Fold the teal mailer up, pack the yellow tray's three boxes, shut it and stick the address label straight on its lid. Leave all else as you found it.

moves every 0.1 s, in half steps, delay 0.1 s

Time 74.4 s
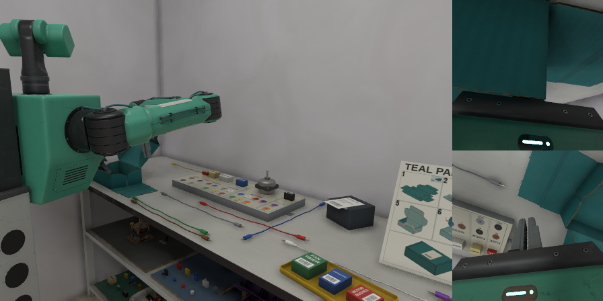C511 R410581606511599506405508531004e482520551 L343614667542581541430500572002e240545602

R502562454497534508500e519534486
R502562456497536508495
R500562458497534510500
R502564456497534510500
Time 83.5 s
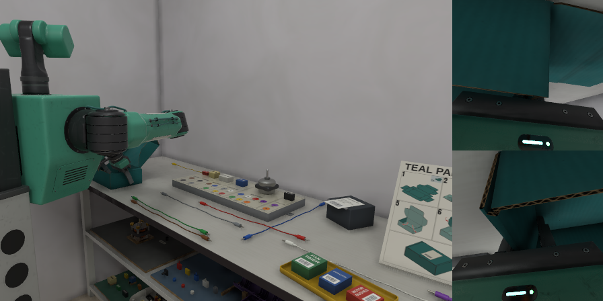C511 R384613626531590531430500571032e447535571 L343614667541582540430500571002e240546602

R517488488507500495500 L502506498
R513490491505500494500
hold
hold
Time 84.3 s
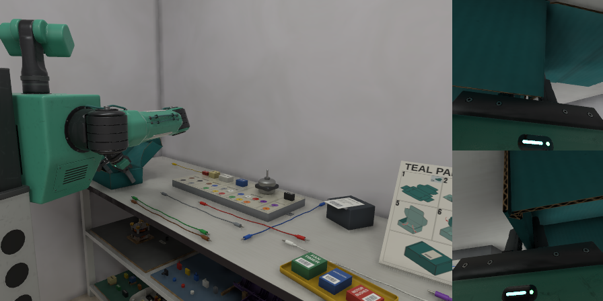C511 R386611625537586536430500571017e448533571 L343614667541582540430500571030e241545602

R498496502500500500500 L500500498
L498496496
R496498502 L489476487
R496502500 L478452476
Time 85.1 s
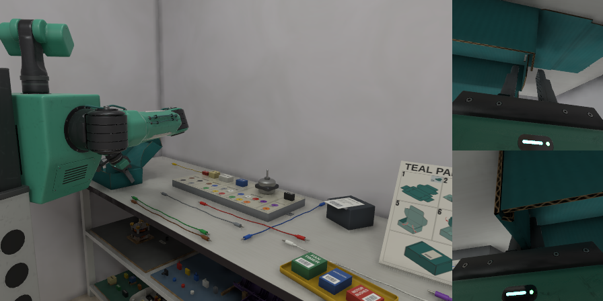C511 R385612625537585536430500572009e446534571 L334598658541581541430500571030e230539594

R502538496 L491478489
R504538496
R504538496 L500500502
L500500502
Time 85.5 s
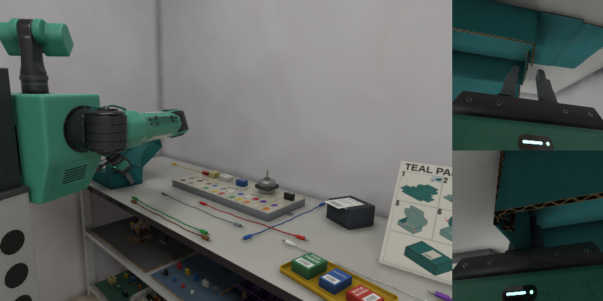C511 R385613625535587535430499572010e447535571 L333595657542581541430500572030e228538593

hold
hold
hold
hold
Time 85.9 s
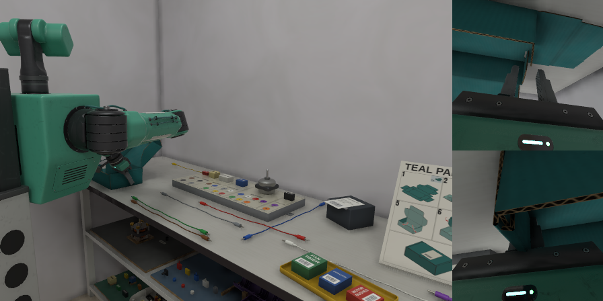C511 R385613625535587535430500572009e447536571 L333595657541581541430500572030e228538593

L502500502
hold
hold
L502498500
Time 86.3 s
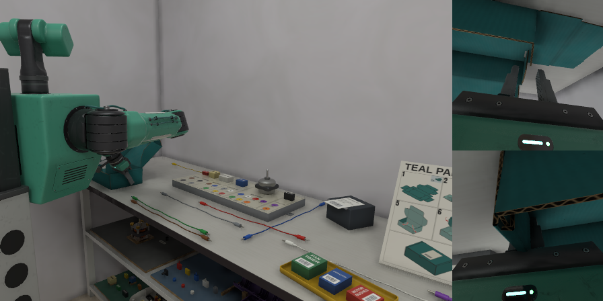C511 R385613625535587534430500572009e447536571 L333596658541581541430500572030e229538593

hold
hold
hold
hold
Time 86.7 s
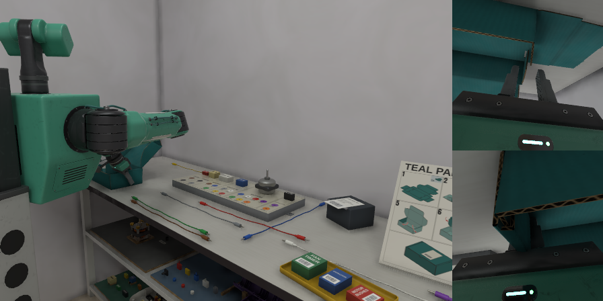C511 R385613625535587534430500572009e447536571 L333595658541581541430500572030e229538593

R506536499
R506540499
hold
hold
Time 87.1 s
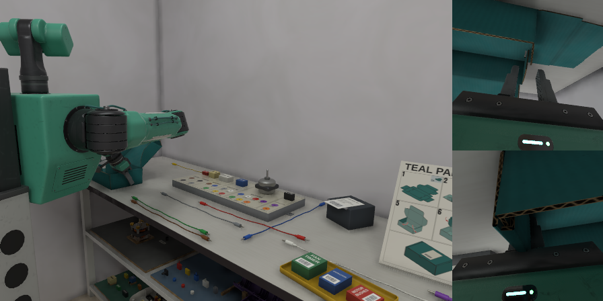C511 R385614625534587534430499572010e447536571 L333595657541581541430500572030e229538593

hold
hold
hold
R506520501e485502505 L508496505496500504494
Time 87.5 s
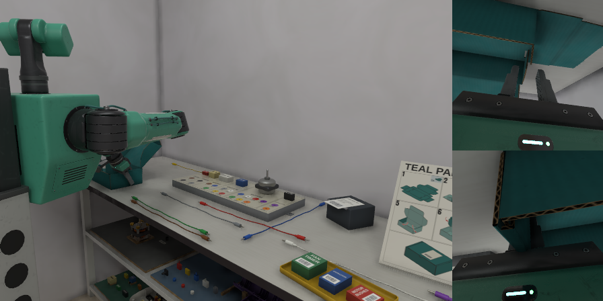C511 R385614625534588534430499572009e447537571 L333595657541581541430500572030e229538593

R508504501e492490503 L513492507491500509485
R521500492e506488499 L520486506487500513500
R540500478 L522480504487498515493
R556500461 L524478504486498517500
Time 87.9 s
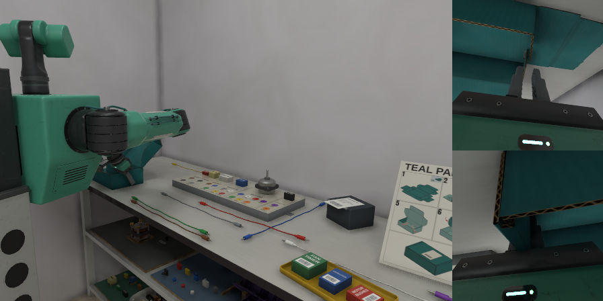C511 R387613624534587534430500572010e448535571 L336594659535587534430501571007e233538597

R567502452 L524484506484500517493e550486541
R571504451 L517494510482500516500e552488539
R571504449 L511504513484500517500e549490535
R571506449 L507518515484500517500
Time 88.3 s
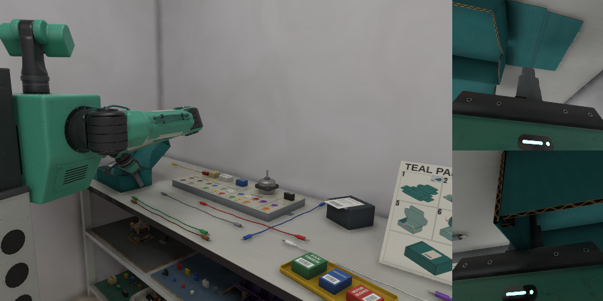C511 R401613614535587535430499572009e461532565 L340592662524595523430501571000e243535605

R571506451e558490465 L504526518484500519500
R563504456e547488468 L500536520484500519500e534496519
R550506463e535496473 L496542522484500517500e550518525
R530510479 L494546524484500517500e554528525
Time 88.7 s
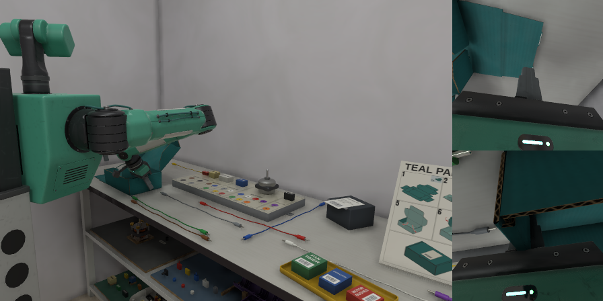C511 R415613604535587535430499572009e476529556 L340600667509599509430500571000e256536613

R515512493 L496548522484500517500e554516523
L496552516491500511500
R506512497 L499552506495500506500
L498544500
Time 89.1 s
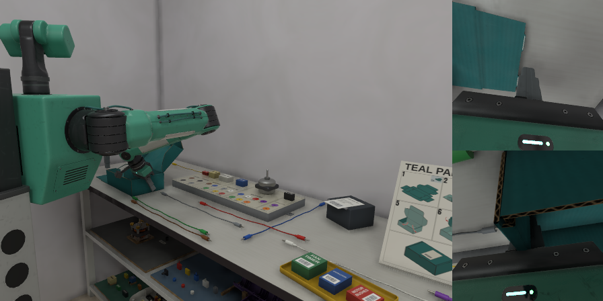C511 R416613603534587534430499572009e478530555 L339610671501600501430500571000e263538616

L502532498
L502522498
L500514500
hold
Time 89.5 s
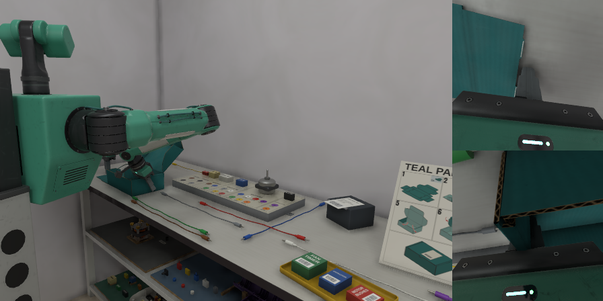C511 R416613603534587534431499572009e478530555 L339617671501600500430500571000e265543617

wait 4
L500498498
L502496496
L505496494
L507496493
L509498491
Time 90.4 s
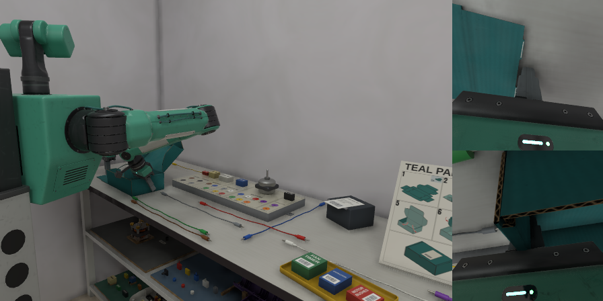C511 R416613603534588534431499572009e478530555 L339617670501600500430500571000e265543617

L509498491
L507498491
L507498493
L509498491
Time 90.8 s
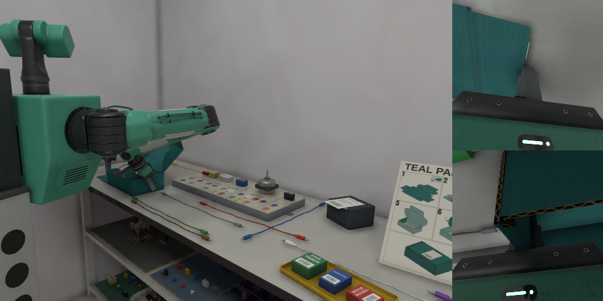C511 R416613603534588534431499572009e478530555 L341617669500600500430500571000e265543617

L511498487
R500498498500500500500 L500498498500500500500
R500498500 L500498502
hold
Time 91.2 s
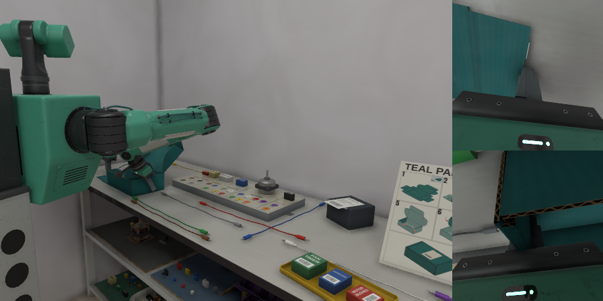C511 R416613603534589532431500572010e478530554 L341617669500600501430499571000e265543617

hold
hold
hold
R500504498 L507498495498500500500
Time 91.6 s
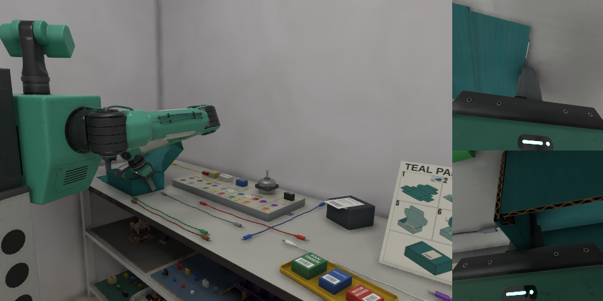C511 R416613603534588533431500572009e478530555 L341617669500600501430500571000e265543617

R500508498 L511496495
R500510498 L511492493
L509482493
L509468491
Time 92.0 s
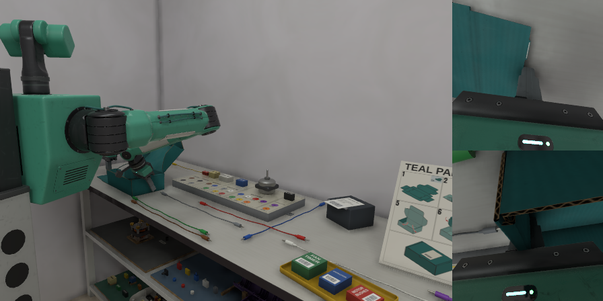C511 R416614603534588532431500572009e478530555 L341616669500600500429500571000e266542617

L511458491
L515450487
L518446484
L520448482
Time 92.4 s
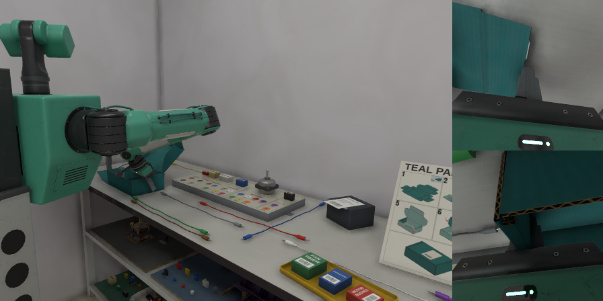C511 R416614603534588532431500573009e478530555 L343607668500600500430500571000e265539617

L520454480
L520462480e510480505
L515474485
L491500509
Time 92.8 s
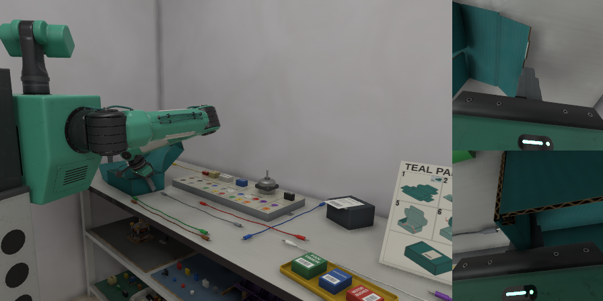C511 R416614603534588532431500573009e478530555 L346599664500600500430500571000e266535617

L469528531
L467550533
L478562522500500500500
L491562509
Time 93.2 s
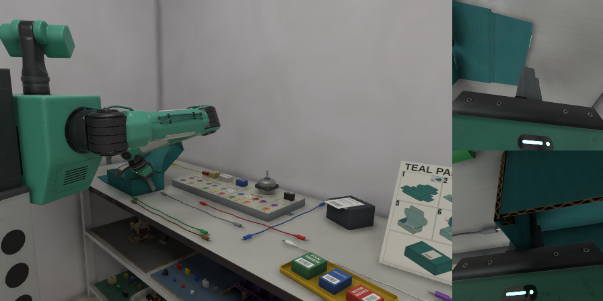C511 R416614603533588532431500572009e478530554 L341606670500600499430501571000e265539617

L500556500
L505536494
L507516491
L509504489
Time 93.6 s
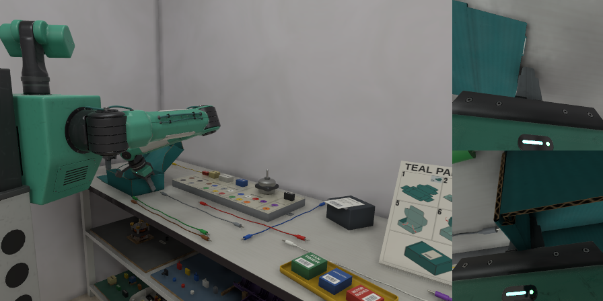C511 R416614603533588533431500572009e478530555 L341617670500600499430501571000e266544617

L509498489498500500500
L509490493491500491500e506498503
L509480493484500482500
L509470491478500478500
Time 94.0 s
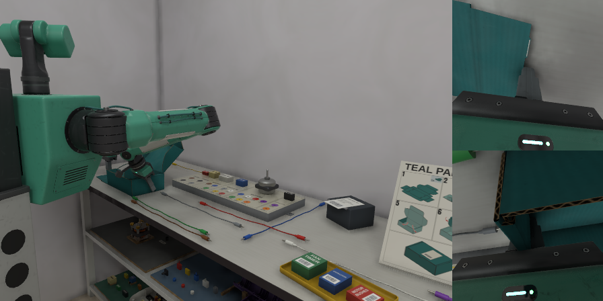C511 R416614603534588532431500572009e478530555 L341616669504600495430506571000e265543617

L509466491476500476500
L511462489474502473500
L513464487474502473500
L513468485474500473500
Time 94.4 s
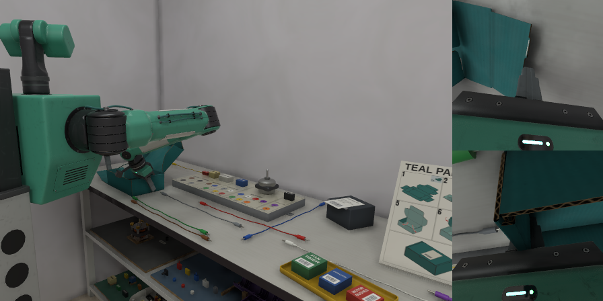C511 R416614603534588532431500572009e478530555 L343610668520596480433528568000e264544616

L516472481472500473500
L525476474474500475500
L533480467480500480500e508512501
L536480465489500489500e504502500
